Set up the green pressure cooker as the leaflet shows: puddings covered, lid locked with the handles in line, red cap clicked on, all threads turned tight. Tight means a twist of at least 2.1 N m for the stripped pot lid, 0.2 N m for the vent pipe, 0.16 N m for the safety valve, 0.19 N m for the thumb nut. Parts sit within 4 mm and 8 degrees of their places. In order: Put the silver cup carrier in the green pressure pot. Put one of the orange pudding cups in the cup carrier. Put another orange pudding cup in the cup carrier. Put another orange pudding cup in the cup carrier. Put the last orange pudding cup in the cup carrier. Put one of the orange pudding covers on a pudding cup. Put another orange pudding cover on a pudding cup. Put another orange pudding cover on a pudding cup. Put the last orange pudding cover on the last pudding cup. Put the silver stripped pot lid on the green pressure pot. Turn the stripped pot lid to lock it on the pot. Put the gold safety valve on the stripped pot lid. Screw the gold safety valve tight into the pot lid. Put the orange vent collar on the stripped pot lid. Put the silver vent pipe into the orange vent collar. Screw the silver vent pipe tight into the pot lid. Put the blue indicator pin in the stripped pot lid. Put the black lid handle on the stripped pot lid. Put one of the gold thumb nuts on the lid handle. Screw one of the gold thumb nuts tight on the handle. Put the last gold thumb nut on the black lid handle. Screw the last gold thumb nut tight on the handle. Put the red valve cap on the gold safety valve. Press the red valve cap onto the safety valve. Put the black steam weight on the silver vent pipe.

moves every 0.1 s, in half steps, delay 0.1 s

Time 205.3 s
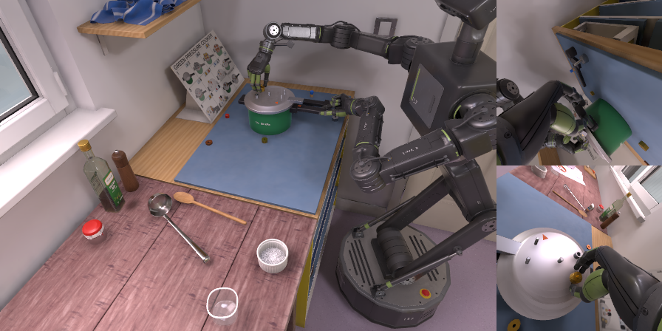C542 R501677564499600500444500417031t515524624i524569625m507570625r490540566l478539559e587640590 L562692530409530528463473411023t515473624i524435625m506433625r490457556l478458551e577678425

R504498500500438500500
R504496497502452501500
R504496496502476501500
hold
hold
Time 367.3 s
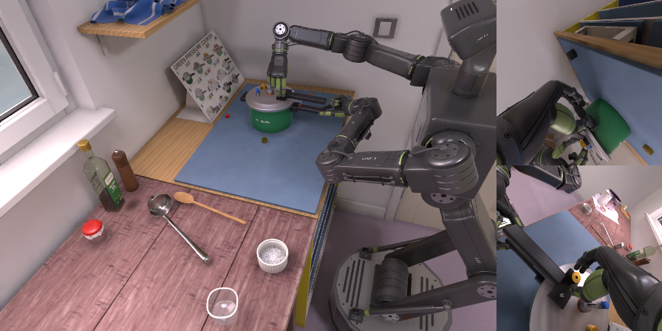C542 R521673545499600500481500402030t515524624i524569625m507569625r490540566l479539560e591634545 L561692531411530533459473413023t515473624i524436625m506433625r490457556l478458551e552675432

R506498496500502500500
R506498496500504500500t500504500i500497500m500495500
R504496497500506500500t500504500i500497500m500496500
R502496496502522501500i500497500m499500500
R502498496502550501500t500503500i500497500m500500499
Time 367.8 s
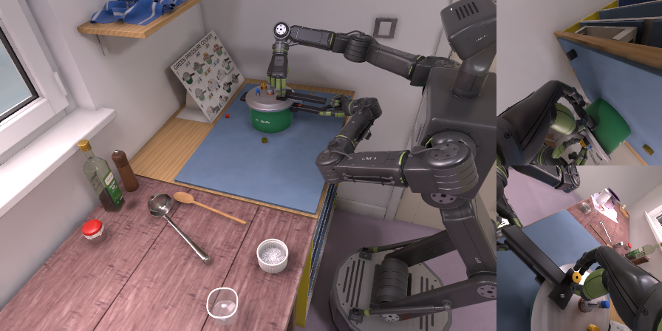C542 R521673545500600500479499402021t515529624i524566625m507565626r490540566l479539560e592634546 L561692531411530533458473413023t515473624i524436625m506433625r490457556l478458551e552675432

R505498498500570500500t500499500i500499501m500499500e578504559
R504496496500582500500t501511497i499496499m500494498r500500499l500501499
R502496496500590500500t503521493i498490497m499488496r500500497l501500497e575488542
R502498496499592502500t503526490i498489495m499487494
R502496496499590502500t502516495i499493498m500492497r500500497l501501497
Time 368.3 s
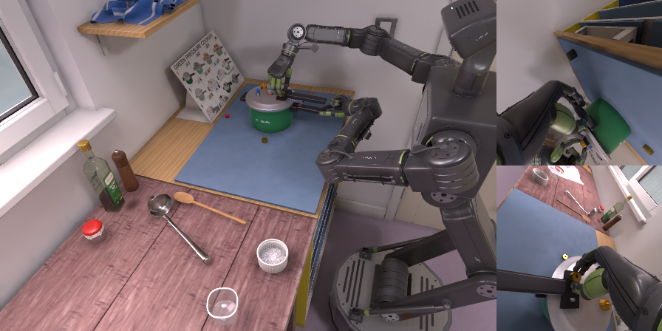C542 R521673545500600501429501429018t514531624i524564625m506564625r490540566l478539559e612634559 L561692531411530533459472413023t515473624i524436625m506434625r490457556l478458551e552674432

R500496496499586502500t501514495r500500497l501501497e533470510
R500496496500582500500t502517494i499492498m500492497
R502496496500584500500t502519493i499492497m499491496r500500497l500500498
R501496498500586500500i499491497r500500497l500500498e486468488
R501496498500592500500t501518494l500500498
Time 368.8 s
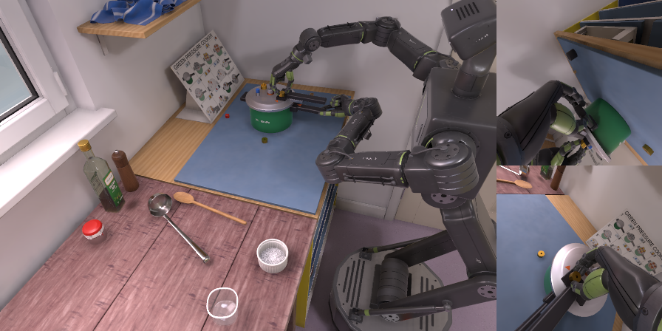C542 R521673545501600501401500511016t515532624i524564625m506562625r490540561l479540555e619627562 L561692530411530533458473413023t515473624i524436625m506433625r490457556l478458551e552675432

R501496498500600500500t501515495i499493498m500492497r500501497l500501498
R500496500500606500500t501519494i498491498m500491497e434476461
R500496500500612500500l500501499
R502496501502616501500i499492498m500492497r499501499l500501499
R502496501502616501500t501518494i499494498m500493497e414498431
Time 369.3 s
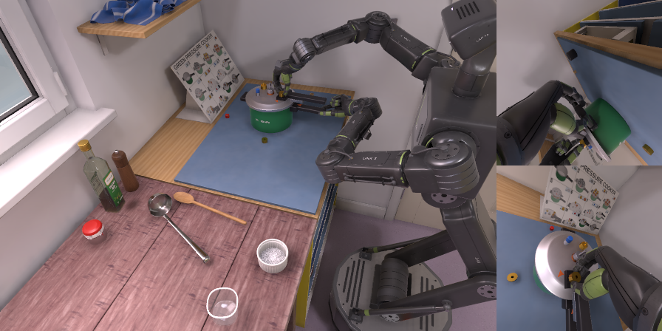C542 R521673545500600499451501587016t515531624i523563625m506561625r490541557l479541552e605619553 L561692530411530533458473413023t515473624i524436625m506433625r490457556l478458551e552674432

R504496502501616498500t501517495i499495498m500495498r499501499
R504498500499618497500t502515495i499496498r500502499e419498411
R504498500498596499500t502515496i500497499m500496498e436496422
R504496500500550500500
Rt502516495m500495498
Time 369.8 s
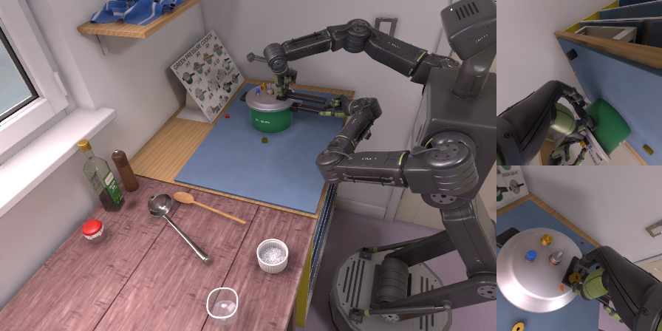C542 R521673545500600499549501587017t514530624i523562625m506561625r490543556l478542551e585619533 L561692530411530534458473413023t515473624i524436625m506433625r490457556l478458551e553674433

Rt503516495m500494498
hold
Rt502509498i499498500m500497499
R504496500500498500500t500501500i500499500m500500499
R504496500500496500500t500498500i500502500m500502500
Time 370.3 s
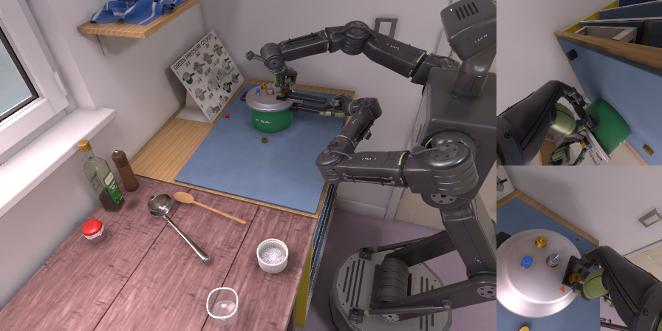C542 R521673545499600500554501584017t514530624i524562625m506562625r490543556l478542551e584619532 L561692531411530533458473413023t515473624i524436625m506433625r490457556l478458551e553674433

R504498500498494499500t500497500i500504500m500505500
R504496497498474499500t500497499i500505500m500506500
R502490496498430499500m500504500e542474541
R502488496500398500500e566468561
R504492497500386500500t501499500i500501500m500502500r500499502l500500502e576480568
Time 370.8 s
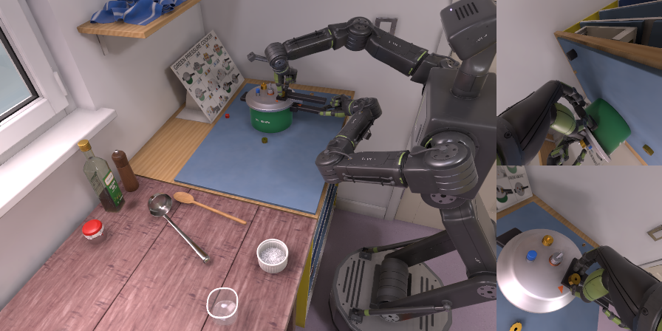C542 R521672546500600500530500595027t513525624i524567625m506567625r490543556l478542551e589616537 L561692531411530534458473413023t515473624i524436625m506433625r490457556l478458551e552675433

R502496496500386500500i500502500r500498506l500499504e580496568
R501498494500386500500r500498504l501498506
R499498493498388499500t501501500r500498506e579520557
R501498494498394499500r500499505l500500503
R502496496499400502500l500500502
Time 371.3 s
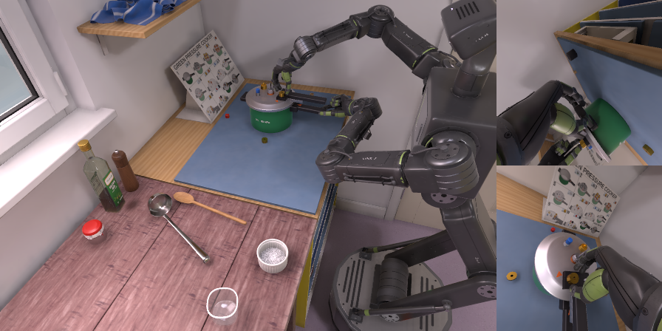C542 R521671546501600500438500578030t514524624i524569625m506569625r490541561l478540556e610615555 L561692531411530533458473413023t515473624i524436625m506433625r490457556l478458551e552674432

R502496496499408502500
R501498498497416501500r500500501e521528517
R499498497497420501500r500500501l500499501
R500496496499420502500
R502498496502420501500e473560500
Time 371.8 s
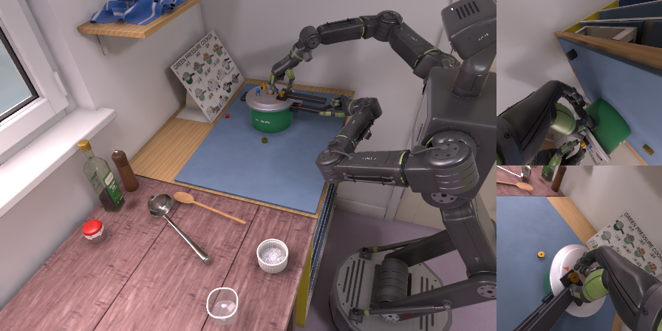C542 R521671545500600500400500494029t515525624i524569625m506569625r490540565l478540559e620623561 L561692531411530533458473413023t515473624i524436625m506433625r490457556l478458551e552674432

R502496496502416501500e460566491
R504500497500410500500
R502498496500408500500l501500500
R503502495502414501500
R503504495502422501500
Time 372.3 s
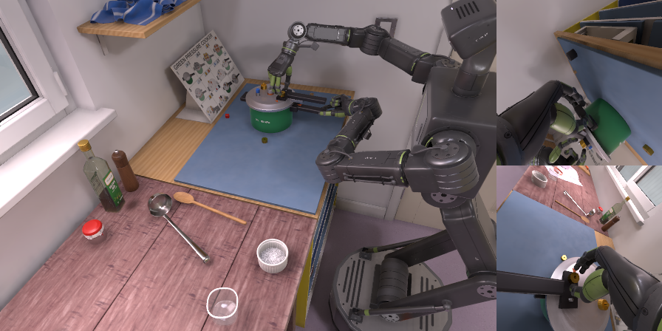C542 R521671545500600500429500429029t515525624i524569625m506569625r490540566l478539559e607634557 L561692531411530533458473413023t515473624i524436625m506433625r490457556l478458551e552674432

R504506497502428501500
R504502497500452500500
hold
hold
hold
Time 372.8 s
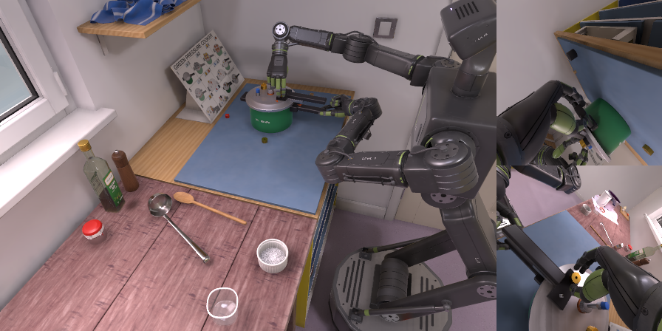C542 R521673545499600499481499402029t515525624i524569625m506569625r490540566l479539559e591634545 L561692530411530534458473413023t515473624i524436625m506433625r490457556l478458551e552674432

R504498496502500501500
R503498495
Rt500504500i500497500m500496500
R504496496500502500500
R504496496500504500500i500497500m500496500
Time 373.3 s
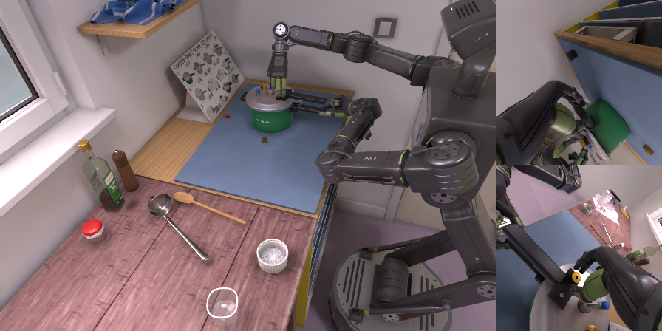C542 R521673545499600500481500402029t515525624i524569625m506569625r490540566l479539559e591634545 L561692530411530533458473413023t515473624i524436625m506433625r490457556l478458551e552674432

R504498496500506500500t500503500i500497500m500496500
R502498496502518501500t500503500i500497500m500496500
R502498496502546501500i500497500m500501500e551502545
R504498497500570500500t501505499m500498499
R505496498498582499500t502514495i499494498m500494497r500500497l500500498
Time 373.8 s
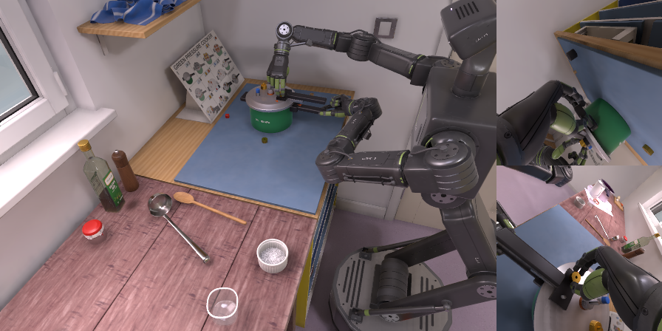C542 R521673545499600501470500405019t515529624i524564625m506563625r490540566l479539559e598635551 L561692530411530533458473413023t515473624i524436625m506433625r490457556l478458551e552674432

R502496496500590500500t503523491i498490496m499488495e577488542
R500496496500594500500t504525491i498488496m499487495r500500497l501500497
R503496495499590502500i498487496r500500497
R502494496499584502500r500500497l501501498e537472511
R502496496500582500500t503522492i498488496m500489496r500500497l500500498
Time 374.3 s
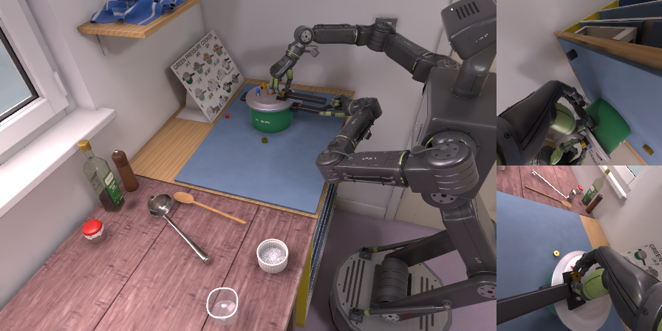C542 R521673545500600501407501463015t515532623i524563625m506562624r490540562l479539556e617631562 L561692530411530533458473413023t515473624i524436625m506433625r490457556l478458551e552675432

R500496496500584500500t503520493i498489496m500490496r500500497l500500498
R499496497500586500500t502518494i498490497m500491497l500500498e486468488 Lt499488497i498503499
R501496498500592500500t502516495i498491498m500492497r500501497l500501498
R501496498500600500500t502515495i498492498m500493497l500501498e450470471
R500498500500606500500t502513496i498493498m500494498
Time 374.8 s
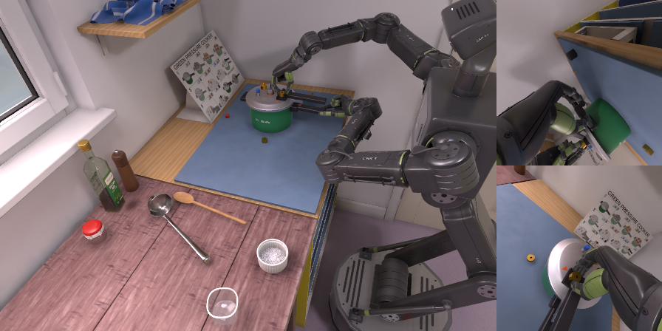C542 R521673545501600500409501542016t515532624i524563625m506562625r490540558l479540553e617623560 L561692530411530533458473413023t515473624i524436625m506433625r490457556l478458551e552674432

R502496501502610501500m500495498r499501499l500501499e425478449
R502496501502614501500t501513496i499494498
R502496501500618500500m500496498r500501499l500501499
R504498502498618499500r500501499e414508426
R504498500499616497500e419502415
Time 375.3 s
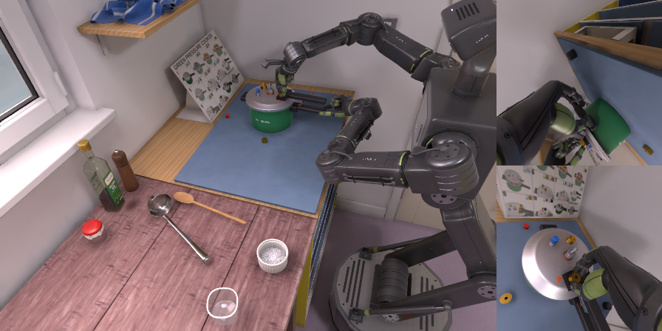C542 R521673545499600499490500599017t515530624i523562625m506561625r490542557l478541551e597619546 L561692530411530533458473413023t515473624i523436625m506433625r490457556l478458551e552675433

R505498498501598498500t502517495r500501499e433496418
R505496498501554498500
R505496498500516500500t503518494m500495498
Rt503517495i499494498
hold
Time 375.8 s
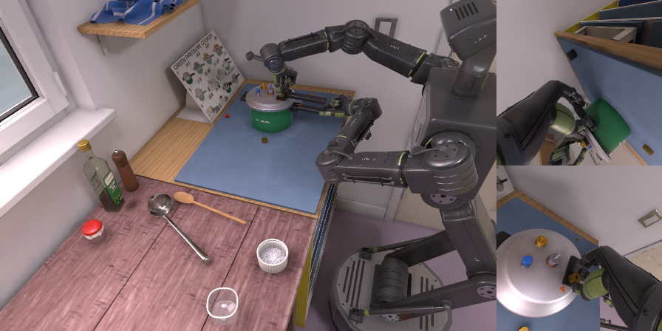C542 R521673545500600500554500584017t514530624i523562625m506562625r490543556l478542551e584618532 L561692530411530534458473413023t515472624i523436625m506433625r490457556l478458551e553674433

R504496500t502510497i499496499m500497499
R504496500498498499500t500502500i500499500m500499500
R504496500498496499500t500498500i500502500m500502500
R504498500500496500500t500497500i500504500m500504500
R504496497500478500500t500497499i500505500m500505500
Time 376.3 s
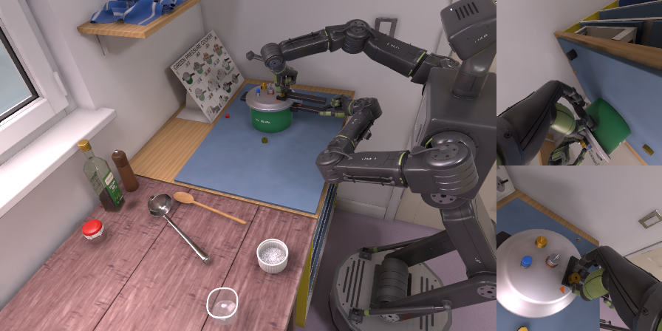C542 R521673545500600500553500585019t514527625i523562625m507562625r490543556l478542551e584618532 L561692530411530533458473413023t515472624i523436625m506433625r490457556l478458551e553674433

R502490496498434499500m500504500
R501488498498400499500e566468561
R502492496499388502500i500501500m500502500r500499504l500499503e576476567
R503496495499386502500i500501500m500502500e580494568
R501498494500384500500t500500501r500498507l501498506
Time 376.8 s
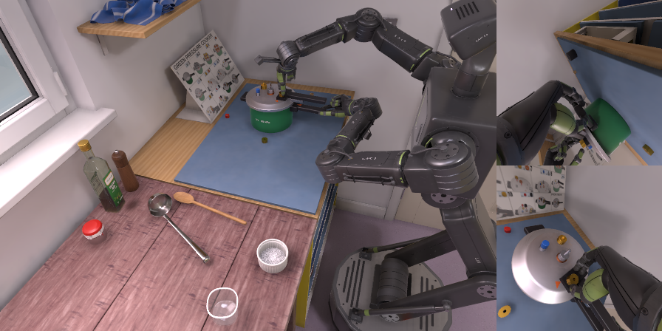C542 R521671546500600500490500599027t514525624i523567625m507567625r490542556l478541551e597612544 L561692531411530533458472413023t515473624i523436625m506433625r490457556l478458551e552674433

R498496495500388500500i500501501r500499504l500499504e578518559
R500498496500394500500t501500501l500500503
R501496494497400501500i500501500r500500502l500500502
R502498496497408501500m500501501
R501496498499418502500r500500502e525526517
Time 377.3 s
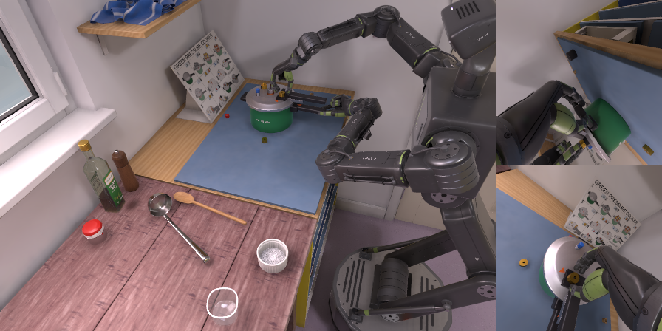C542 R521671545501600501409500542029t515524625i523569626m507569625r490541563l478540557e617617558 L561692531411530533458472413023t515473624i523436625m506433625r490457556l478458551e552674432

R501496498500422500500r500500502l501500501
R502496496500422500500
R500498496499420502500e480558504
R502498496500418500500l500500501e462566495
R504500497500412500500
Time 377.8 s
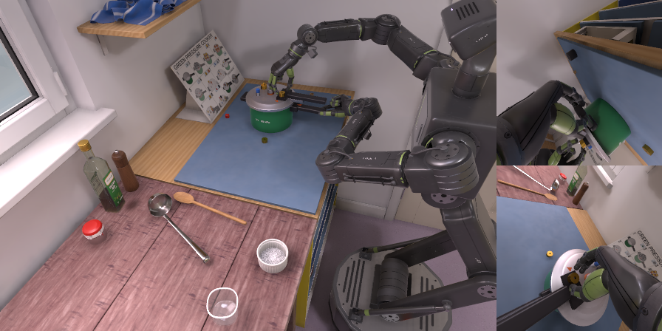C542 R521671545500600500405500468030t515524625i523569625m507570626r490541565l479539559e618627561 L561692530411530533458473413023t515473624i523436625m506433625r490457556l478458551e552675432

R502498496502406501500
R502500496502412501500
R503504495500420500500
R502506496500426500500
R504504497502448501500
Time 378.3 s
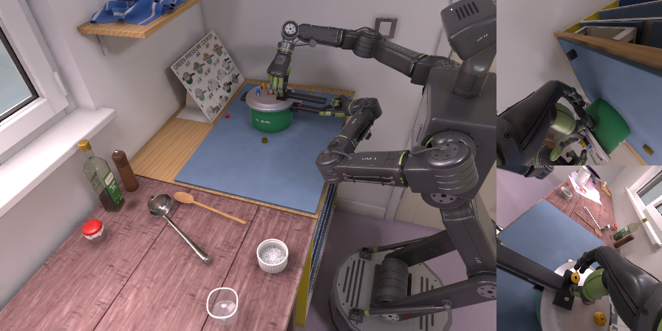C542 R521672545500600500459500409030t515524625i523569625m507570626r490541566l479539560e600634552 L561692530411530533458473413023t515473624i523436625m506433625r490457556l478458551e552675432

R504500496502478501500
R505496498
hold
hold
hold
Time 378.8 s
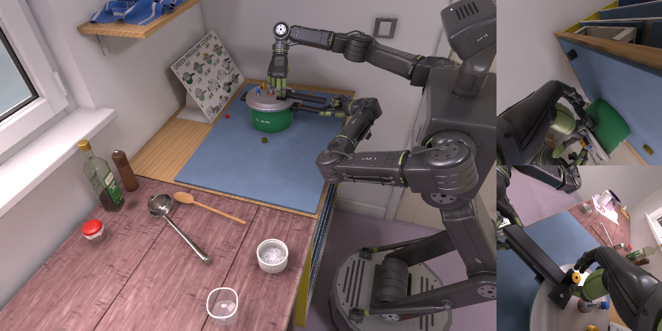C542 R521673545499600500481499402030t515524625i523569625m507570626r490541566l479539560e592634545 L561692531411530533459472413023t515473624i523436625m506433625r490457556l478458551e552675433

Rt500506500i500496501m500494500
R504498496500504500500
R504498496500506500500t500506500i500495500m500494500
R504498497502510501500t500504499m500498499
R502498496502534501500t501510497i500494498m499494498r500500498l500500498
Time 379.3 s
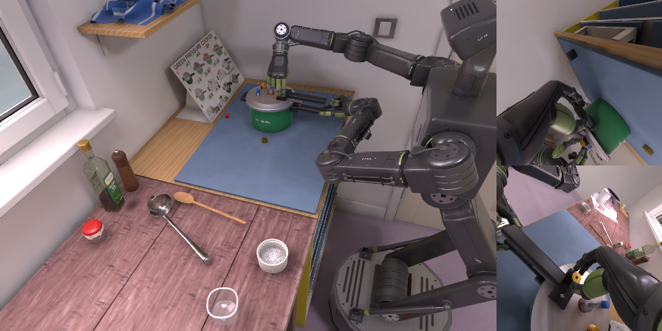C542 R521673545499600500479499402021t515529625i524565626m507565626r490541566l479539560e593634546 L561692530411530533458473413023t515473624i523436625m506433625r490457556l478458551e552675432

R502496496500562500500t501514496i499493498m499493497r500500497e569500554
R504496497500576500500t501512496i499494498m500495498l501500497
R502496496500586500500t502513496i499493498m500495498r500500497
R502496496500592500500t502513496i499492498m500494498r500500497l501501498e572482535
R502496496499592502500t502511497i499493498m500495498l500500498
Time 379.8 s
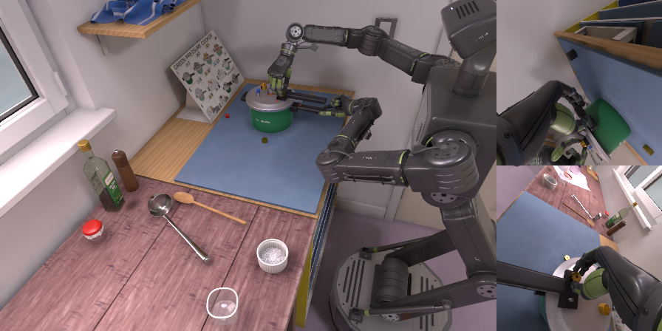C542 R521673545500600501430501429017t514532624i524564625m506563625r490541562l479539557e610634558 L561692531411530533458472413023t515473624i523436625m506433625r490457556l478458551e552674432

R502496496499586502500t502510497i498494498r500500497l500500498
R500496496499584502500t502512497i498493498m500494498l500500498
R499496497500584500500t502513496i498492498r499501497l500501498
R501496498500582500500t503515496l500501498e489466490
R501496498500584500500t503514496l500501498e479458483
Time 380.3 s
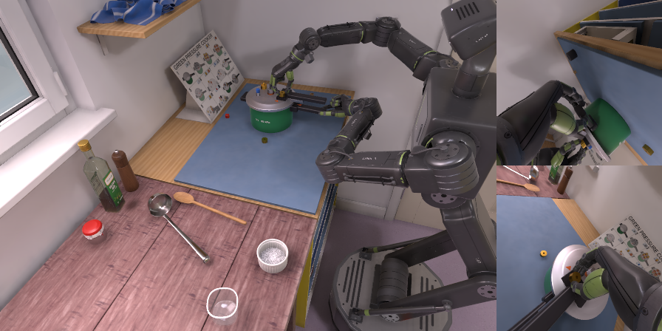C542 R521673545500600501400500503017t515531624i524563625m507562625r490541559l479540553e620627562 L561692531411530533458472413023t515473624i523436625m506433625r490457556l478458551e552675432

R501496498500592500500r500501498l500501498
R501496498500602500500t501510497i499494498m500497498
R501496498500610500500t501508498i499495498m500498499r500501499e428480456
R503496499500614500500r500501499
R503496499500616500500t502511497i499495499m500497499r500501500e416492436
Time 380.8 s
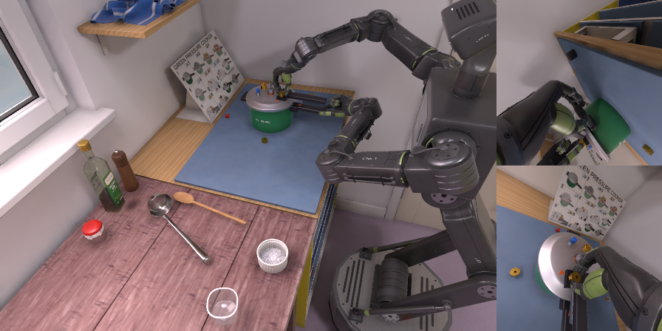C542 R521673545500600500432501573017t515531624i524563625m507562625r490542556l478542551e608618554 L561692530411530533458473413023t515473624i523436625m506433625r490457556l478458551e552674432

R501496498500616500500t502515496i499494499m499496499
R503498499501616498500e416510421
R504498497501612498500t503514496m500498499e423512415
R504496497500576500500t504513497i499496499
R504496497500532500500t504511497i499497499m500499500
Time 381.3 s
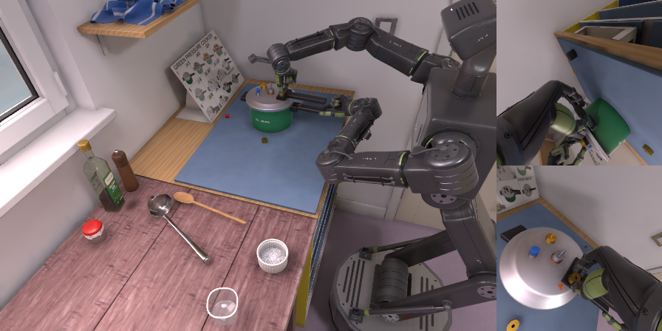C542 R521673545500600500533500595016t513530624i523562625m506561625r490543556l478542551e586618535 L561692530411530533458473413023t515473624i523436625m506433625r490457556l478458551e552675433

R504498500m500499500
Rt504509498
Rt503508498i500497499m500500499
R503498499497498501500t501504499i500499500m500500499
R503498499497496501500t499500500i500501500m500501500
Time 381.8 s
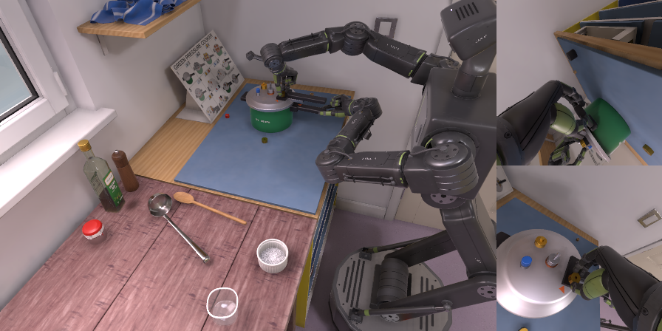C542 R521673545500600500554500584017t514529625i523562625m506561625r490543556l478542551e584619532 L561692531411530533458472413023t515473624i523436625m506433625r490457556l478458551e553675433

R503498499498494499500t500498500i500503500m500503501
R504498497498494499500t500496500i500505500m500505501
R502498496500494500500t501496499i500506500m500507500r500500503l500499503
R502498496499488502500t501497499m500505500r500499504
R502494496499454502500t501499500r500497505l501498506
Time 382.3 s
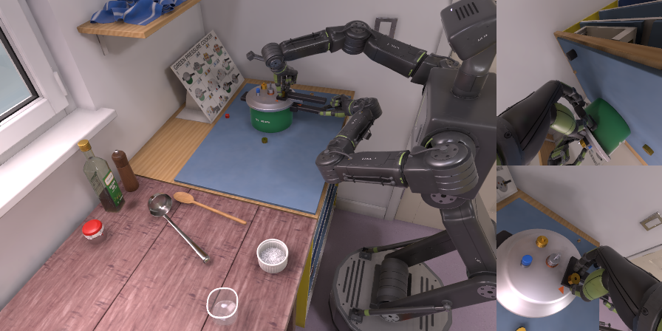C542 R521673546500600500551500586027t514525625i523567625m506566625r490543557l478541551e584619533 L561692531411530533458472413023t515473624i523436625m506433625r490457556l478458551e552675433

R502488496500414500500r500498505e553470551
R502486496500394500500r500500504l500500503e570470561
R502492496500388500500r500501503l500500502e576488567 Lt498488497i500503500
R502498496500386500500r500500502l500500502e581504567
R501498494500386500500r500500502
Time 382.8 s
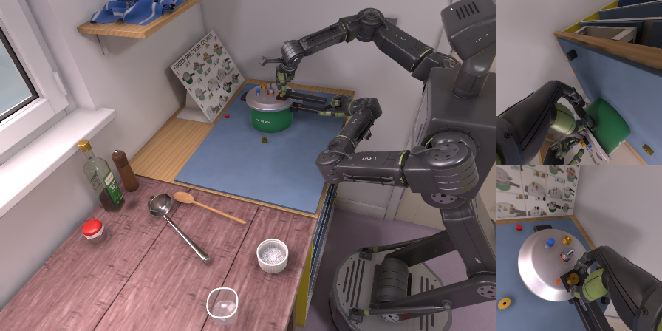C542 R521671546500600500476500597030t515524625i523569625m506569625r490541564l478540558e600614547 L561692531411530533458472413023t515473624i524436625m506433625r490457556l478458551e552674433

R501496494500392500500 Lt498489497i499502499m501510496
R500496496500398500500r500499501e563526540 Lt498492498i499501499m501508497
R501498498497406501500r500499501 L502496496i499501500
R501496498497414501500
R501498498499418502500
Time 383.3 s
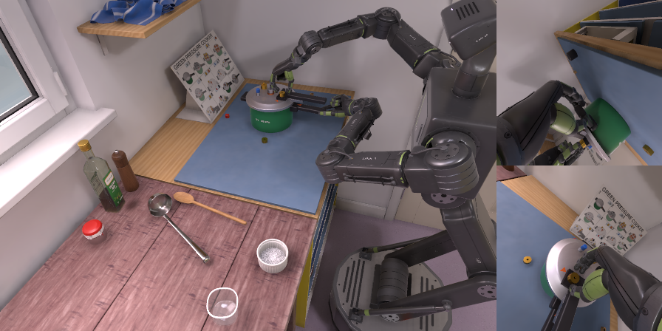C542 R521671545501600501408500540030t515524625i523569625m506569625r490540566l478540559e618619559 L561692531411530533458473413023t515473624i524436625m507433625r490457556l478458551e552675432

R499498497500418500500
R500498496500420500500e481548502
R500496496500418500500e467562495
R502502496502410501500e442572482
R504508497502402501500e425564467
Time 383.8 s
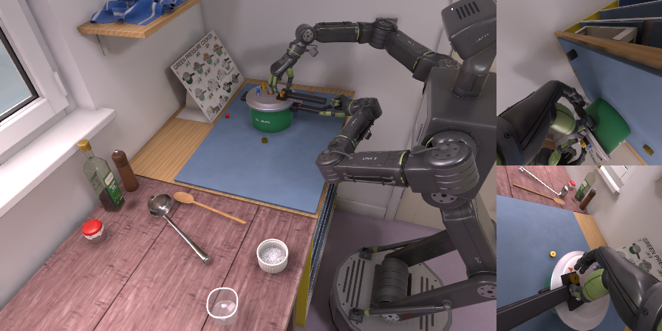C542 R521671545500600500410501457030t515524625i523569625m506569625r490540566l478540559e616631561 L561692531411530533458473413024t515473624i524436626m507433625r490457556l478458551e552674432

R504508496499428502500
R503500495499468502500
hold
hold
hold
